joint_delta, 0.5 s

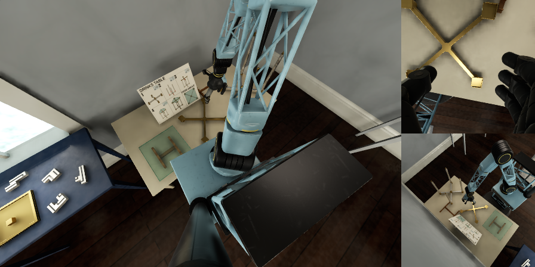R joints 38 21 13 135 -3 22 47, 476 -189 904, 7 3 -100, 34 -94 0, 100, tips 0 -63 176, 30 60 178, 0 60 178, -30 60 178. Torso joints 487. Base. Camera -8 175 1615, 36 -20 -91, -48 -88 0

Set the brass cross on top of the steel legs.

R367601442533346396766501t500500500i500500500m500500500r500500500
